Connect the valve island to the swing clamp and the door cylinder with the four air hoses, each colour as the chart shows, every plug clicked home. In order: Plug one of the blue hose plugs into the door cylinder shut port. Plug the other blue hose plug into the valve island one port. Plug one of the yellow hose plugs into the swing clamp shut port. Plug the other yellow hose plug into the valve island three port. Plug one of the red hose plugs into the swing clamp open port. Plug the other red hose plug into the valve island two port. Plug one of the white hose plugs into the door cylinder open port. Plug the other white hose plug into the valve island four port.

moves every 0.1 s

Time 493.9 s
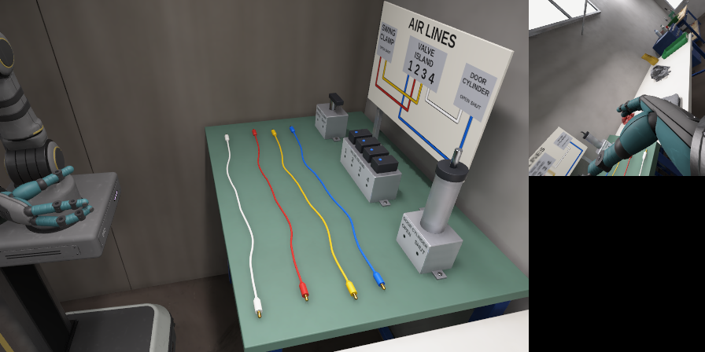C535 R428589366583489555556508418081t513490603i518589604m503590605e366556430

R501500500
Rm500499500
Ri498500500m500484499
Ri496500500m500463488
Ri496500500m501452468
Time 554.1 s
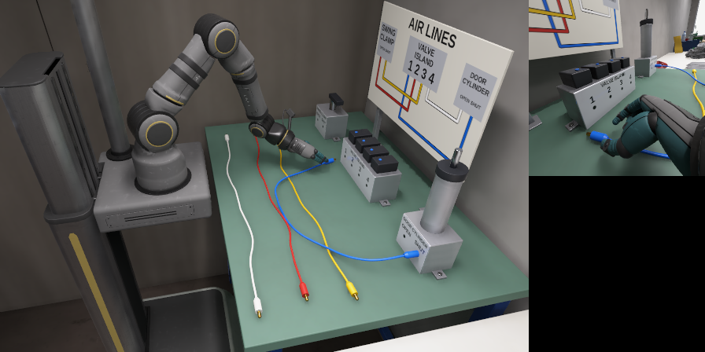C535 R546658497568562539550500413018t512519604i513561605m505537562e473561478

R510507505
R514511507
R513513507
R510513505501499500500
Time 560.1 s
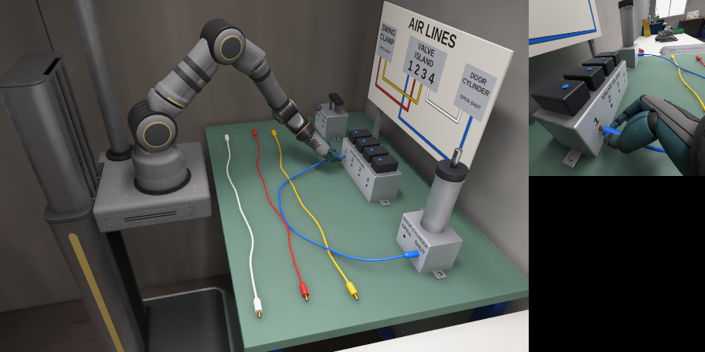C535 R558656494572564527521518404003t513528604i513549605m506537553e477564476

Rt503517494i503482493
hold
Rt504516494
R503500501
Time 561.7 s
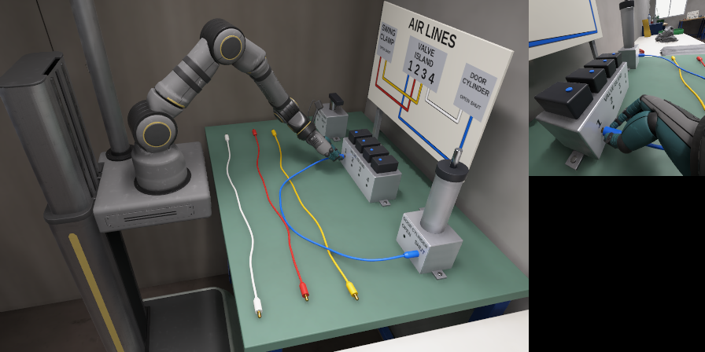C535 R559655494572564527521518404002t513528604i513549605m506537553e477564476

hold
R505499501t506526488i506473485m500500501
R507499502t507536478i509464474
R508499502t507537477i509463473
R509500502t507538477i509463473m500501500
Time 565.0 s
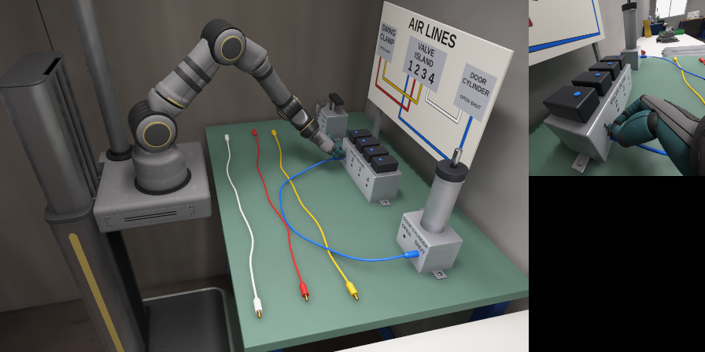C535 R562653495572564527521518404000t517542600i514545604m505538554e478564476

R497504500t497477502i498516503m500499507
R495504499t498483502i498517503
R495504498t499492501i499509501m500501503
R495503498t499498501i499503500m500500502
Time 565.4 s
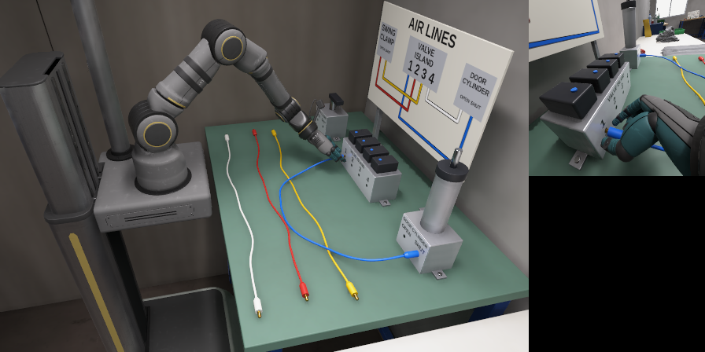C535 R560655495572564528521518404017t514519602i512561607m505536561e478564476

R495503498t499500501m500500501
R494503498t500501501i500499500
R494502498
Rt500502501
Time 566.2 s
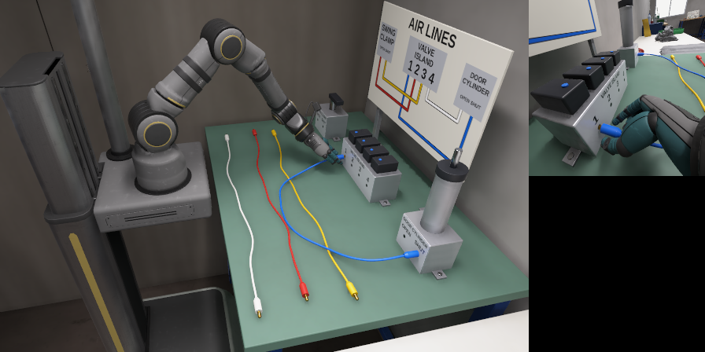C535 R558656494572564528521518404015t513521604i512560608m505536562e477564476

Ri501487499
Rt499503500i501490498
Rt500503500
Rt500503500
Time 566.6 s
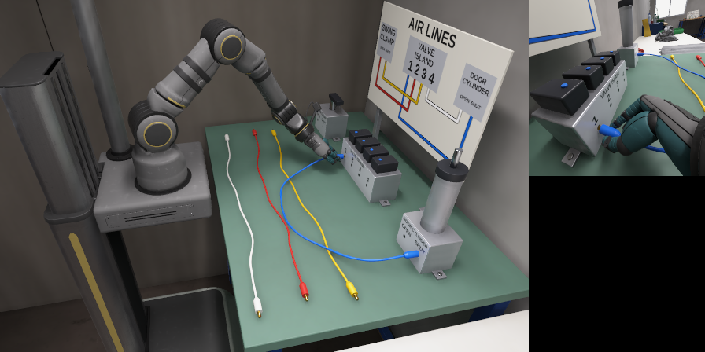C535 R558656494572564528521518404006t513523604i513548607m505536562e477564476

R500499500t500499500i501495499
Rt500507498i502487496m500500499
Rt501514496i504480493m500500497
Rt501518494i504477490
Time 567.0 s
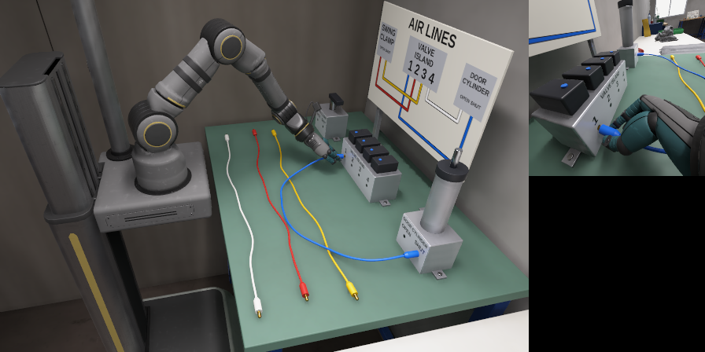C535 R558656494572564527521518404005t513524604i513547606m505536561e477563476

Rm500500497
Rm500500497
hold
Rt501517494i504478490m500500497
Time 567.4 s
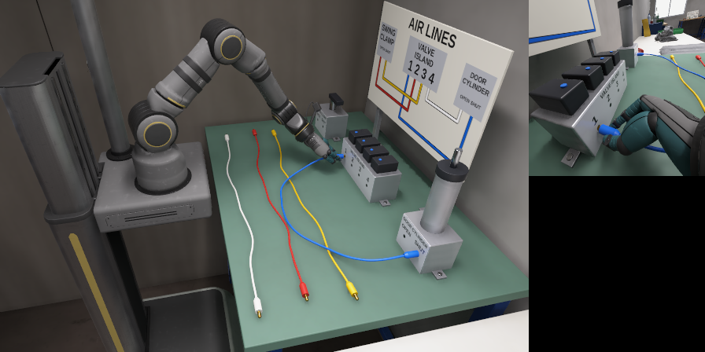C535 R558656494572564527521518404004t513525604i514546606m505536558e477564476

hold
hold
Rm500500498
R501499501t503526489i507469483
R503499501t505538479i510459470m500501498
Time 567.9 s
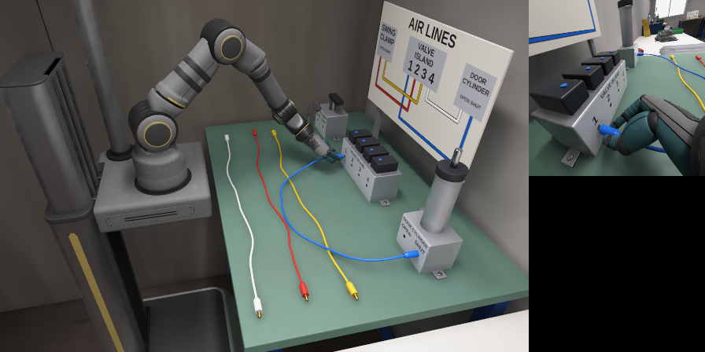C535 R558656494572564527521518404003t513525604i513546606m505537554e477564476

R505499501t505539478i510459468
R506498501t505539477i511457467m500501499
R508498501i511457466
R509498502
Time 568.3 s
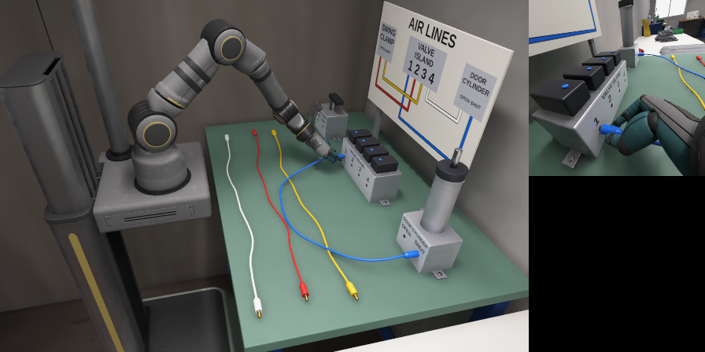C535 R559656494572564527521518404001t511528603i513547606m505538553e478564476

R509499502t507536479i511455465m500500499
R509499502
R509498502
R510498503
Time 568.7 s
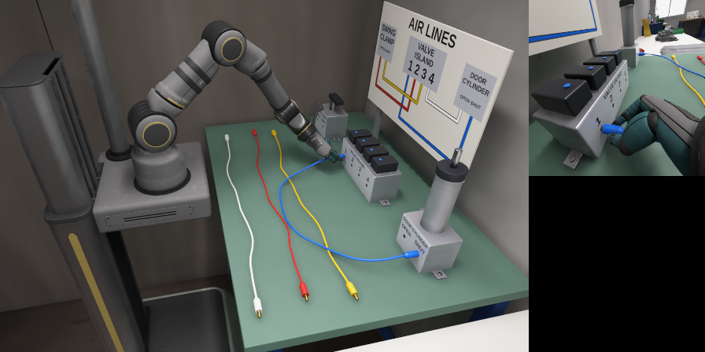C535 R560656494571564527521518404000t509532602i513546606m505538552e478565476

hold
R507494503t510532480i511457466
hold
R506493503
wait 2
R501500500500500500500
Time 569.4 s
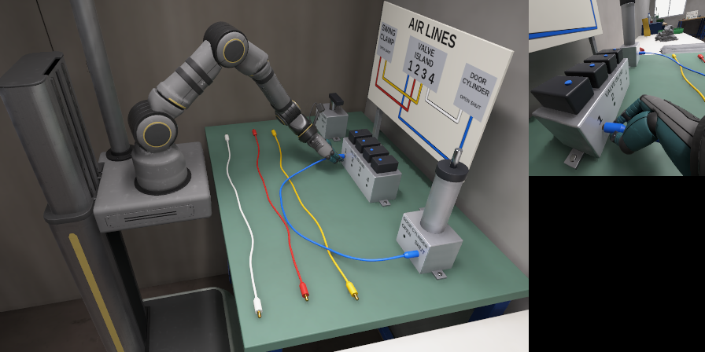C535 R560657495571565527520518404000t507535601i514545606m505538551e479566476

hold
hold
hold
hold
R500500500500500500500
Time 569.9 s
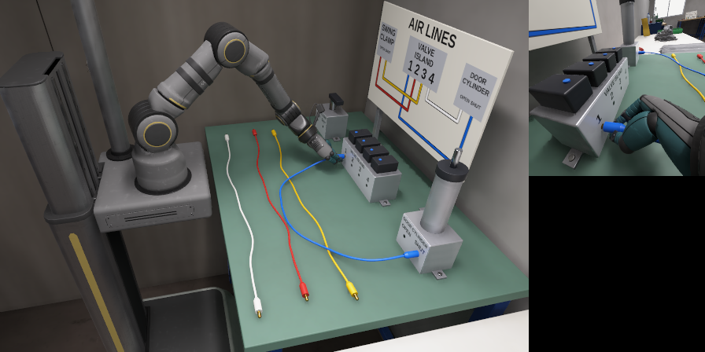C535 R560658494571565527520518404000t508535601i514543605m505538551e479566477

hold
Rt509529481i510460468
hold
hold
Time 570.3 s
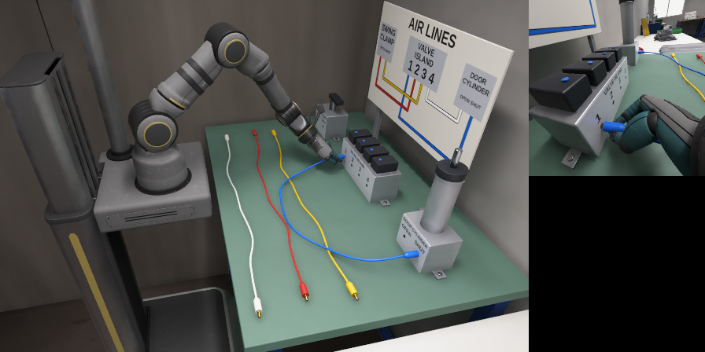C535 R560658494571565526519518404000t509536600i514541605m505538551e479566477

R500499499500500500500
hold
R500499500
hold
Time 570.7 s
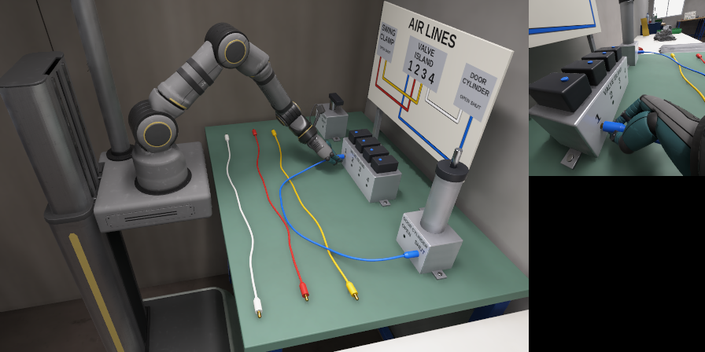C535 R560659494571565526519518403000t508536600i514541604m505538551e479566477

Rt509528483i509463470
Rt507520490i506472481m500499504
Rt505501500i501495496m500498506
Rt504487504i498515501m500497508
Rt504485504i498518501m500500510
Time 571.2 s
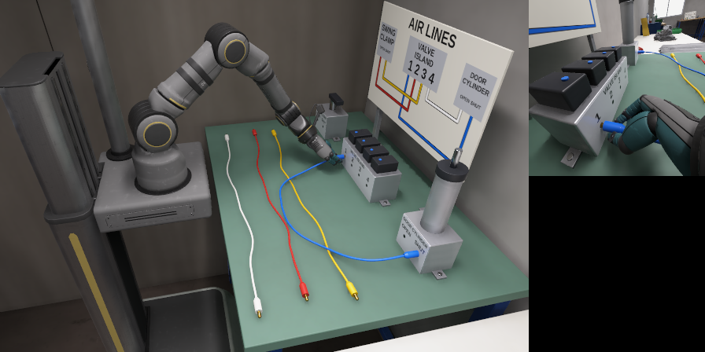C535 R560658495571565526519518403000t511530603i514547604m506535556e479566477

Rt504485503i498518500m500501509
Rt502492501i499510500m500502506
Rt501498500i500502500m499501505
R502500499t500501500i500498501m499502505
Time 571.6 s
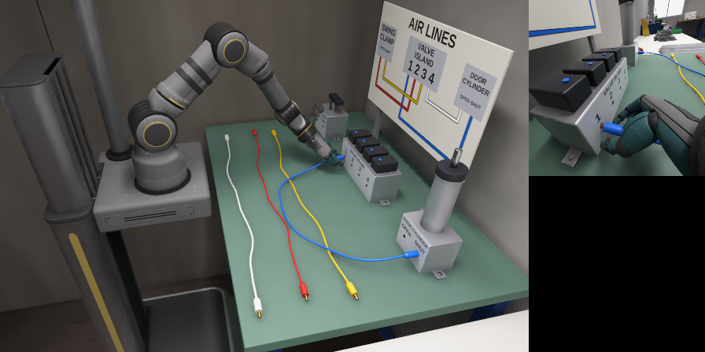C535 R560658495571565526519518403016t513519604i512560605m505536561e479566477

R503496500500499499500
R505492501
R503493501500499499500m500501503
R499496499501499499500
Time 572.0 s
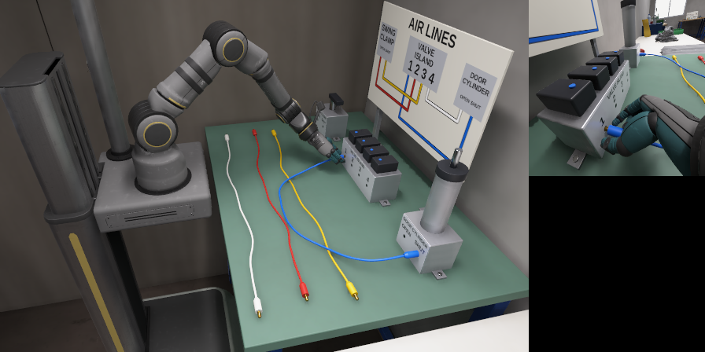C535 R561656495572564527521518404015t513520605i513558606m505538566e478565476

R496499498
R495500497m500500499
R495500498m500500498
R495500498
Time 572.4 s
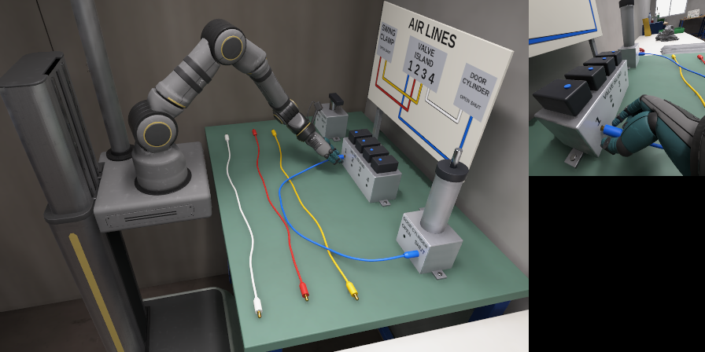C535 R559656494572564528521518404015t513520605i513558606m505538565e478564476

R497500498m500499498
hold
hold
R500500499t499503500i500496500m500499499
Rt499505500i500494500
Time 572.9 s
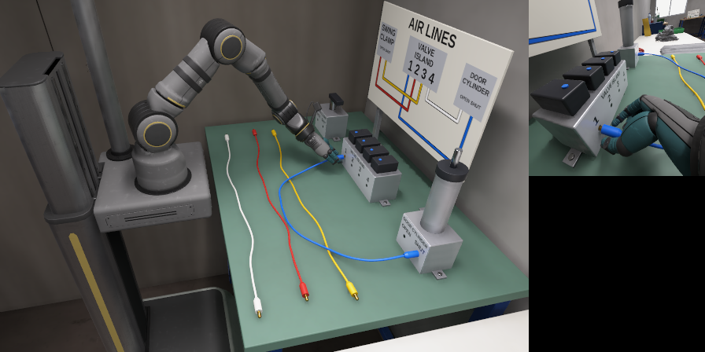C535 R558656494572564528521518404013t513521605i513557606m505537563e477563476

Rt500505500
Rt500505500i501493500
Rt500505500i501494500
Rt500505500i500498500
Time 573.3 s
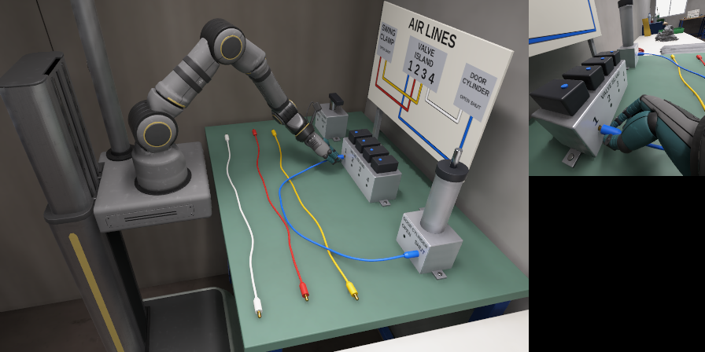C535 R558656494572564528521518404005t513526605i513551606m505536562e477563476

Rt501503499i501494498
Rt501510496i502487495m500500498
Rt502516494i504480492m500500497
Rt502519493i504480492
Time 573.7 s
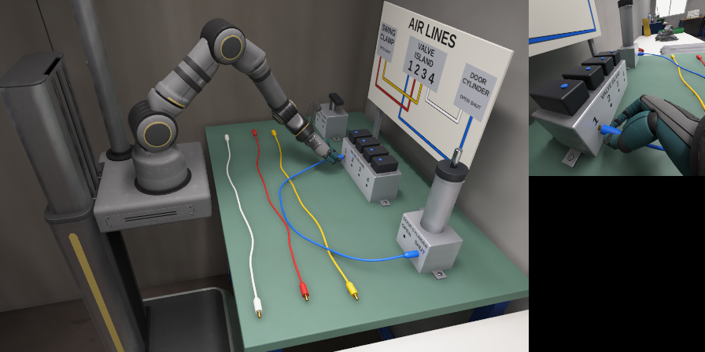C535 R558656494572564528521518404003t513527604i515550606m505536561e477564476

Ri502480491m500500497
Rm500500497
Rt502515495i503483494
Rm500500497
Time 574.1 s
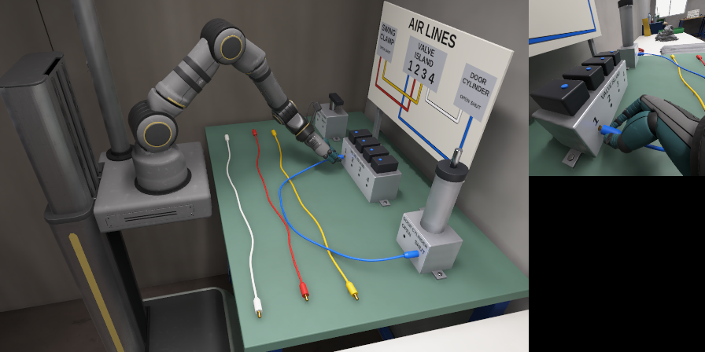C535 R558656494572564528521518404003t513527604i513549606m505537557e477563476

hold
Ri503483493m500500497
Rt503520492i504480490
R502499501t505530485i507470482m500501498
R504498501t505535481i508466478
R505498501t505535480i508465477m500501499
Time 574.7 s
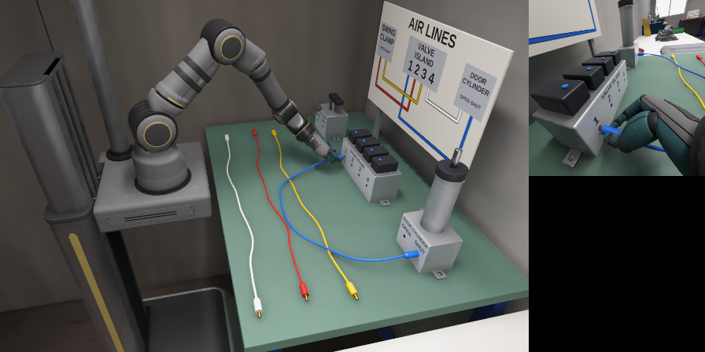C535 R558656494572564528521518404002t513528604i513549605m505537554e477564476

R507498502t506538477i509462474
R508498502t507539475i509461471m500500499
R509498503i510461471
R509498503t509537476
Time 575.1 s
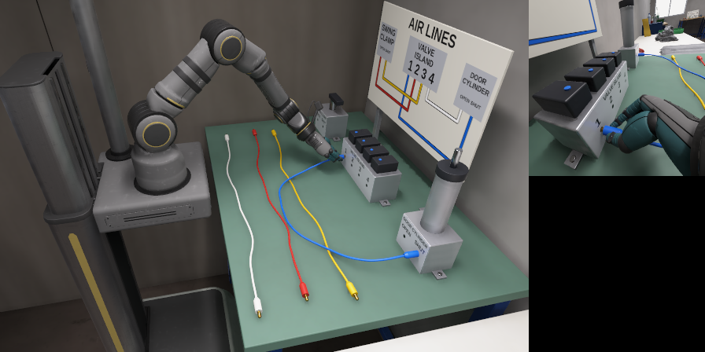C535 R559655494572564527521518404001t510530603i513550606m505538553e478564476

R509498503
R510499503t510536478i510458470
R510499504
Rt509536477i510458470
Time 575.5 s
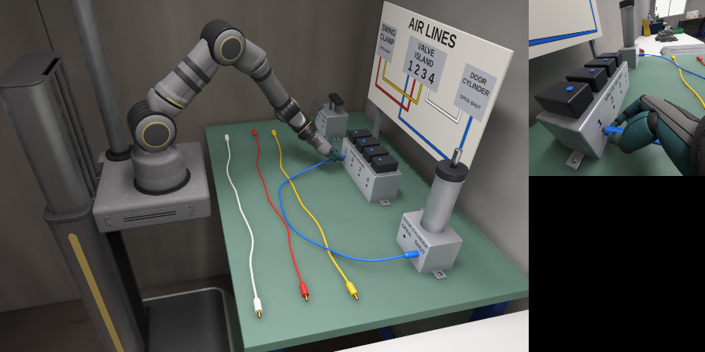C535 R560655494572564527520518404000t508532602i513551606m505538553e478564476

R509499504
hold
R508500504
hold
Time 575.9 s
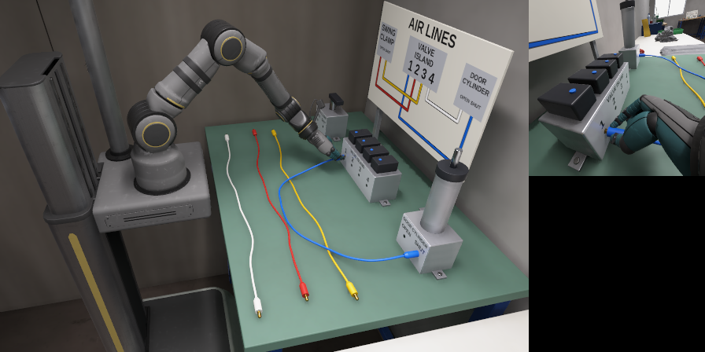C535 R561654495572564527520518404000t504533602i513551606m505538553e478564476

hold
R502503502t513529484i508463477
R499504501t513525488i507467482
R498504500t512522490i506470485
R498503501500499500500t508517494i504478491
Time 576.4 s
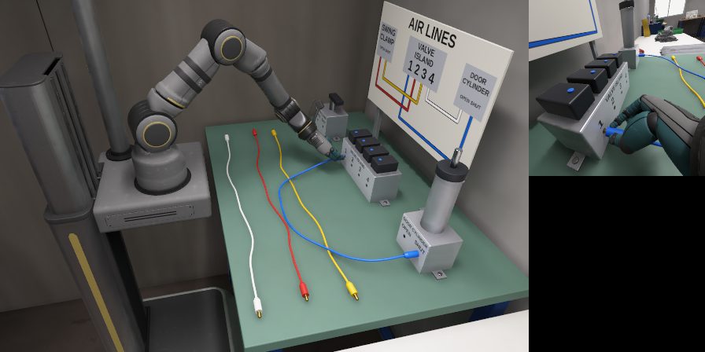C535 R560655494572564527520518404000t506531603i514550606m505538553e478564476

Rt502507498i501493498
Rt498501499i500501500
Rt498501499i500502500
Rt499500499i500502499
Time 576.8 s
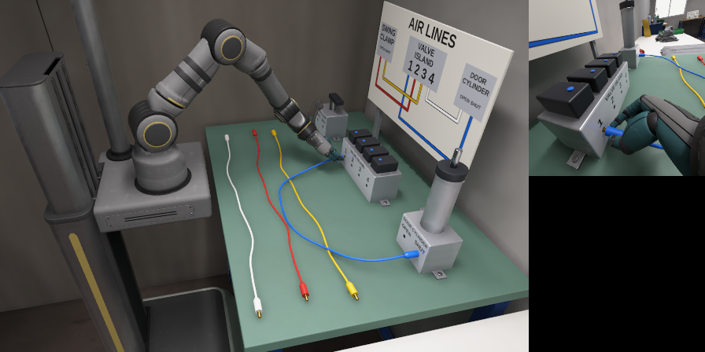C535 R560655495572564527521518404003t506529603i513553606m505538553e478564476

Rt499499499i500501499
Rt501494500i500504499m500500502
Rt504491501i499505499
Rt506493502m500498506
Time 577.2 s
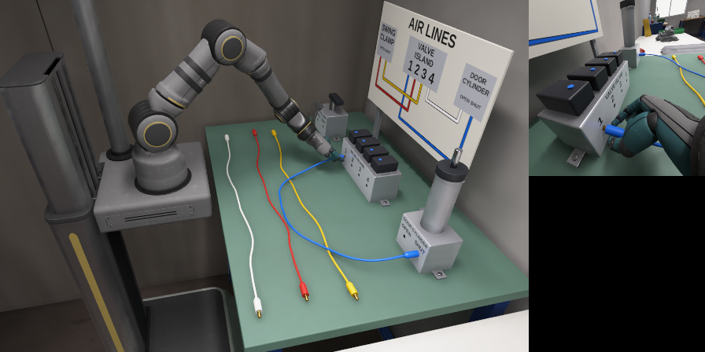C535 R560655495572564528521518404009t506525602i513557605m505538554e478564476

Ri500501500m500499506
Rt504499501m500499506
R499500498m500500502
R498501497i500499500m500500502
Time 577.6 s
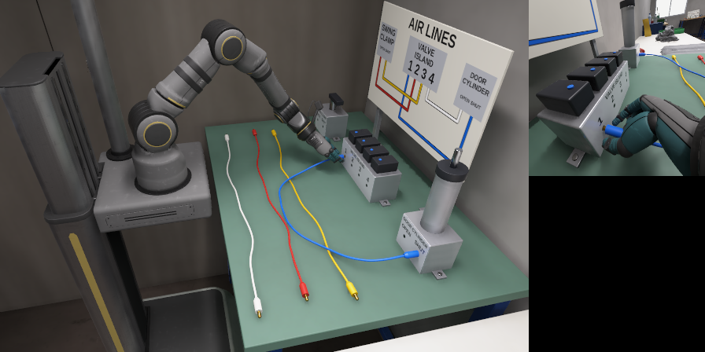C535 R559655495572564528521518404013t512521604i513558605m505536560e478564476

R497501497m500500502
R496501497
Rm500501501
Rm500501501
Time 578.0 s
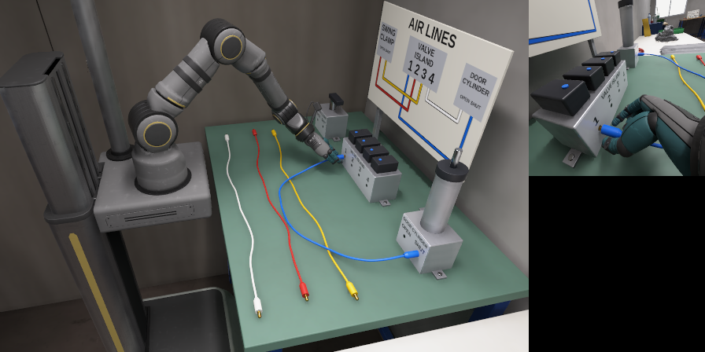C535 R558656494572564528521518404013t512521604i513558605m505536562e477563476

hold
Rt501502500i500498500
Rt501504500i500496500
Ri500496500
Rt500503500i500496500
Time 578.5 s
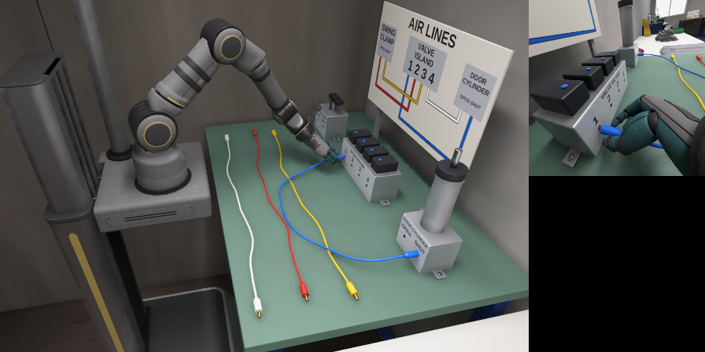C535 R558656494572564528521518404008t513525604i513555605m505537563e477563476

Rt500503500i500496500
Ri500496500
Rt500503500i500495500
Rt500501500i499500500
Rt500505499i501494498m500500499
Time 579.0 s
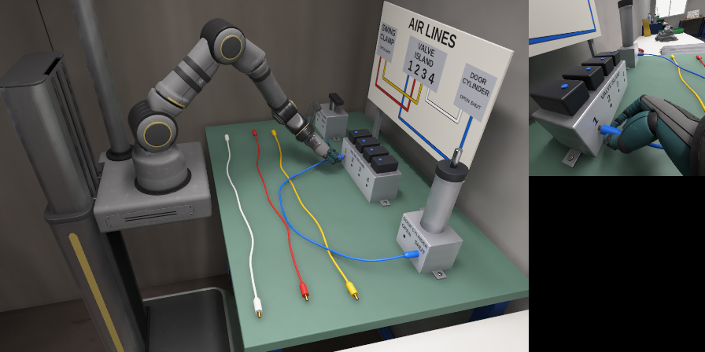C535 R558656494572564528521518404004t513527604i513551605m505537562e477563476

Rt501512496i502487495m500500497
Rt502518493i504482492
Ri503483493m500500497
Ri502482493m500500497
Rt501516494
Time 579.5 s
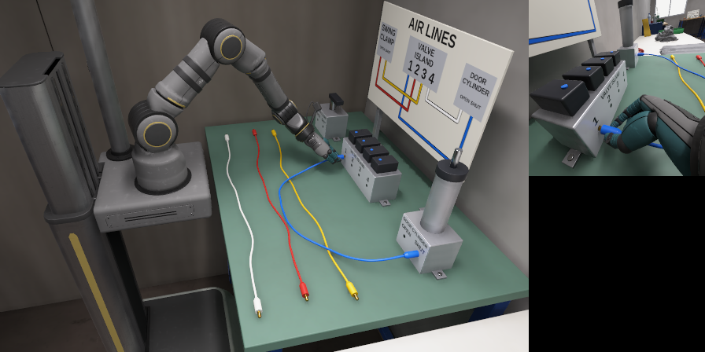C535 R558656494572564528521518404002t513528604i513550605m505537558e477563476

Rm500500497
hold
Rt502521491i504479490m500500497
R502499500t504533482i507468480
R504499501t506538477i509464474m500500498
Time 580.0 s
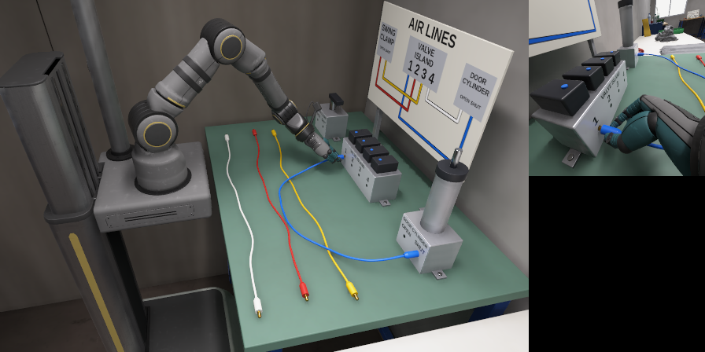C535 R558656494572564528521518404002t513529604i514549605m506537555e477563476

R506498502t506538476i508463473m500501498
R507498502
R508498503
R509498503t508537477i509462473
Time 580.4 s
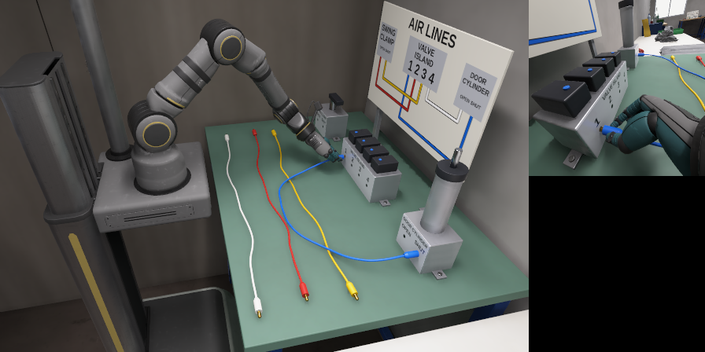C535 R559655494572564527521518404001t511530603i513550605m506538553e478564476

R509498503
R510499504
R510499504
R510500505
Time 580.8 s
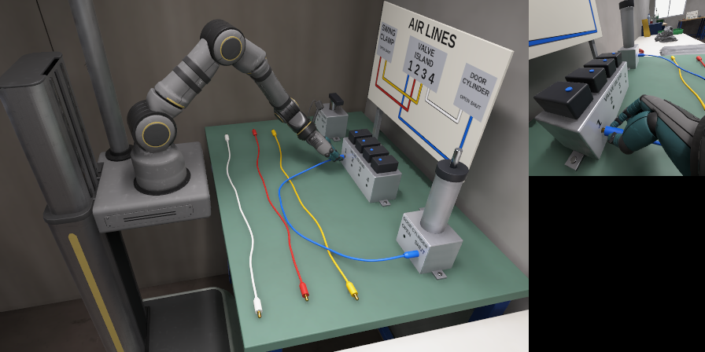C535 R560655494572564527520518404000t508531602i513550605m506538553e478564476

R509500505
Rt512535478
R507502505
hold
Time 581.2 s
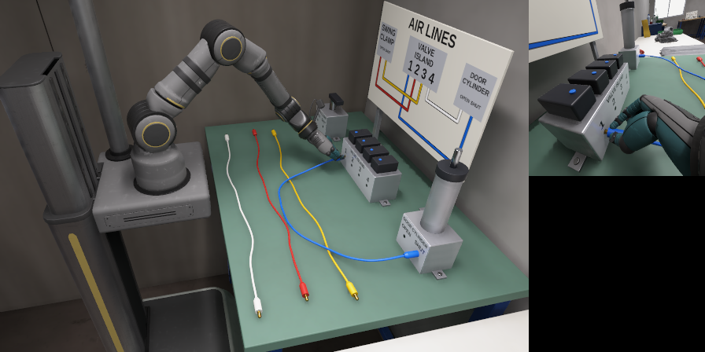C535 R560654495572564527520518404000t507533602i514549605m506538553e478564476

hold
R503504503t510528485i507467480
R499505501t509524489i506471484
R498505501t508521491i505474487
